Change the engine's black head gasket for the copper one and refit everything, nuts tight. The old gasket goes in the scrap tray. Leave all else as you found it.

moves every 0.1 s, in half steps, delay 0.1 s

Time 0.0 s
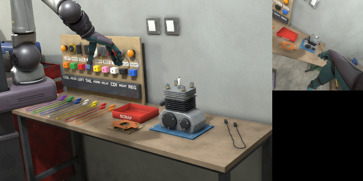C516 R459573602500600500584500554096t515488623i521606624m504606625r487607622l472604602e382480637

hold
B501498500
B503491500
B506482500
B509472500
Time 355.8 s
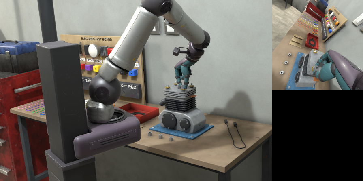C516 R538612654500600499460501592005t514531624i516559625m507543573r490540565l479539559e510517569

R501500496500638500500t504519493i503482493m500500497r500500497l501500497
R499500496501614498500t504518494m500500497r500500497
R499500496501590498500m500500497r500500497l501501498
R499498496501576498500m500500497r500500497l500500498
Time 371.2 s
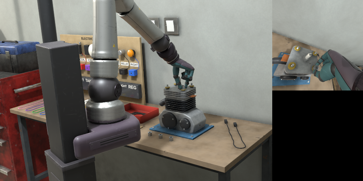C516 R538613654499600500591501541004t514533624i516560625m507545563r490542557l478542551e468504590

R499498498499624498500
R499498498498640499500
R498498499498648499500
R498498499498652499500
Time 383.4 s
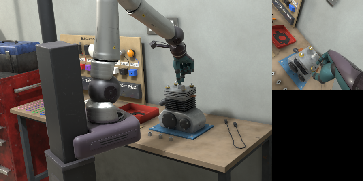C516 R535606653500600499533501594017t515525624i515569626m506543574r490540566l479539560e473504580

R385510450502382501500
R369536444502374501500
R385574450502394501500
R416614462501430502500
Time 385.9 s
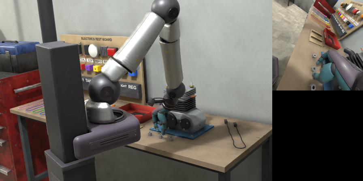C516 R510660643500600500451500587017t515525624i515569626m506543574r490540566l479539560e519526588

R498522499
Ri500493500
Rt500504500i500495500
Rt500504500
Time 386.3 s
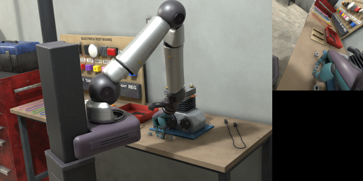C516 R510663643500600500450500587009t515529624i515563626m506544574r490540566l479539560e523530588

R499500498t500504500
Rt500502499i501494498m500500499
Rt501506498i502490497m500500497r500500498l500501498
Rt501507497i502489496r500500497l501500497
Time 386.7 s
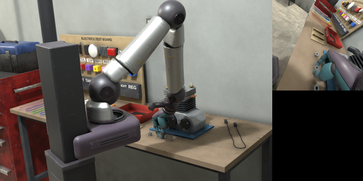C516 R510664643500600500450500587006t515531624i516560626m506544574r490540566l479539560e523530588

Rt501510497i501490497m500500497l501501497
Rt501511497i501490497m500500497r500500497l501501497
Rm500500497r500500497
Rm500500497r500500497l500500498
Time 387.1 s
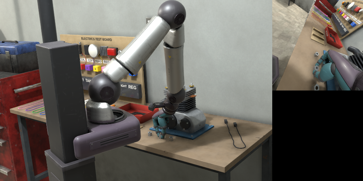C516 R510664643500600500450500587005t515531624i516559625m506544570r490540562l479540556e524530588

Rm500500497r500500497l500500498
Rm500500497l500500498
R499492498m500500497r500501497l500501498
R499480498m500500497l500501498
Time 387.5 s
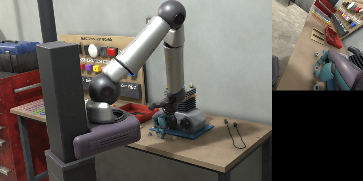C516 R510664643500600500450500587005t515532624i516559625m507544566r490540559l479540553e523530588

R498458499500498500500
R498434499m500501498r499501499l500501499
R500404500500496500500
R500372500500494500500
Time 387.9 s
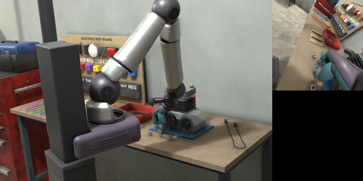C516 R510657643500600500450500586005t515532624i516559625m507545564r490541557l478542551e519526588

R499346498500492500500m500500499r500502499
R497330497500492500500
R499324498500490500500
R503322503498490501500
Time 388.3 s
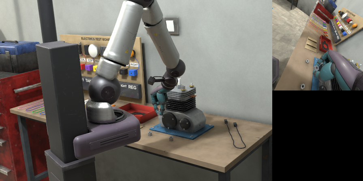C516 R510633643500600501446500584005t515532624i516559625m507545563r490543556l478542551e497511584

R511332520498482501500
R525350541498468501500
R541382570501448502500
R558420594501424502500e597534563
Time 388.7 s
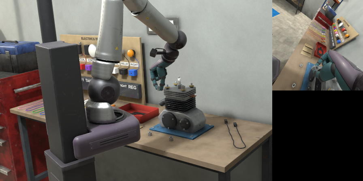C516 R512607646501600500437500578005t515532624i516559625m507545563r490543556l478542551e479504579

R570454616501406502500
R579480632500396500500
R580502636500398500500
R575522627500406500500
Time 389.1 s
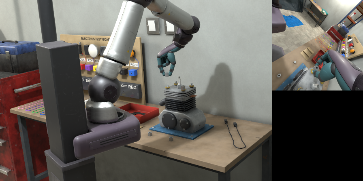C516 R523599665500600500407500538005t515532624i516559625m507545563r490543556l478542551e497512591

R557540599500428500500
R534556559499456498500
R515552525
hold
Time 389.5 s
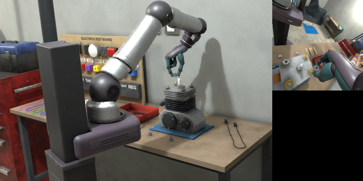C516 R532606680500600499400500500005t515532624i516559625m507545563r490543556l478542551e514531611

R501514498
R499504498502500499500
R499500498
hold
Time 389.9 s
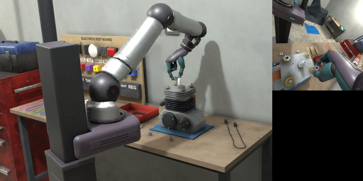C516 R532609681500600500400500499005t515532624i516559625m507545563r490543556l478542551e515533613

hold
R499504496
R499510496
R499516496
R499516498
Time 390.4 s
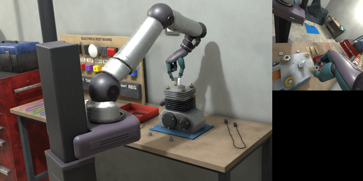C516 R532610681500600500400500499005t515532624i516559625m507545563r490543556l478542551e515533613

hold
hold
R499500496t502511497
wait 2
R499500498500544500500
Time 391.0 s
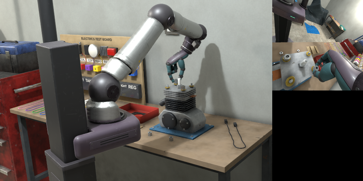C516 R532612681500600500400500499005t515532624i516559625m507545563r490543556l478542551e515534613

R499500498500588500500
R499498498500626500500e459426432
R499498498500640500500
R499500498502644499500
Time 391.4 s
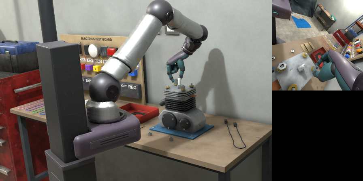C516 R532612681500600500406501533005t515531624i516558625m507545563r490543556l478542551e513528607

R499500498502646499500
R501500498502646499500
R501500498502644499500
R501500498502634499500
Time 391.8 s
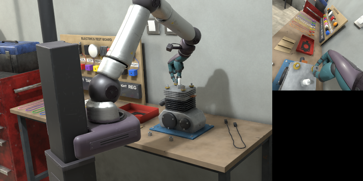C516 R532612681500600499457501590006t515531624i516558625m507545563r490543556l478542551e500516598

R501500496500622500500
R501500496500610500500
R499500496501598498500
R499500496501590498500
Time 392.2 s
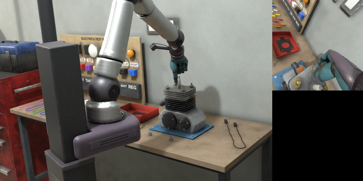C516 R533612681499600499525501597005t515532624i516559625m507545563r490543556l478542551e485509597

R499500498501584498500e395504555
R499500498499584498500e395514563
R499500498499586498500
R499500498499588498500
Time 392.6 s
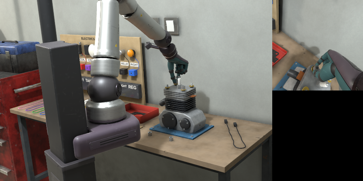C516 R533612681499600500568501574005t515532624i516559625m507545563r490543556l478542551e469509605

R499500496499598498500
R499498496497616497500
R499498496497632497500
R499498496497640497500
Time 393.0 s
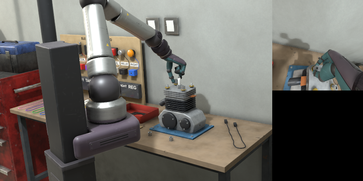C516 R533612680498600501595502530005t515532624i516559625m507545563r490543556l478542551e451516618

R499498496497644497500
R497498497498644499500
R497498497498646499500
R498498499498646499500
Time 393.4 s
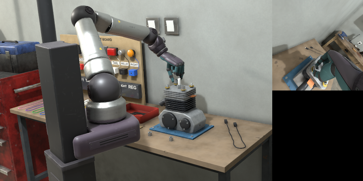C516 R533612680499600501589501455005t515531624i516559625m507545563r490543556l478542551e441533637

R498500499498646501500
R498500499498646501500t503510497i501491497
R497498497499620502500
R497498497497578503500i501491497
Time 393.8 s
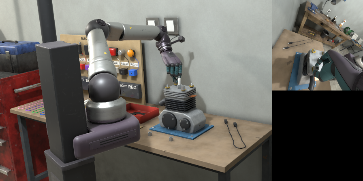C516 R533612680501600501530501405005t514532624i516559626m507545563r490543556l478542551e453548650

R497498497499538502500
Rt504510497i502490497
Rt504511497i502489497
Rt503512496i502489496
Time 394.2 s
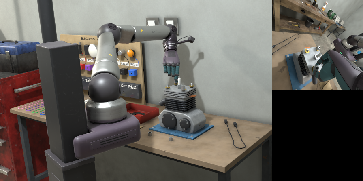C516 R533612680500600500496500400005t515532624i516559625m507545563r490543556l478542551e462552652

Rt502509497i501491497
R499498498t500503499i500497499
R498498501500496500500t500499500i500501500
R498498501500484500500t500497500i500503500
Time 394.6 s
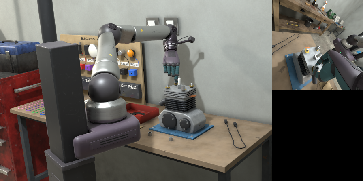C516 R533612680500600500496500400006t515531624i516560626m507545563r490543556l478542551e463552652

R498498499500464500500t500495500i499505500
R499498498500428500500t500494500i499508499m500499505r500498503l501498503
R499498496500392500500t500497501m500499504r500499503l500499503
R499498496500364500500i500503500m500499508r500498506l500498505e389432447
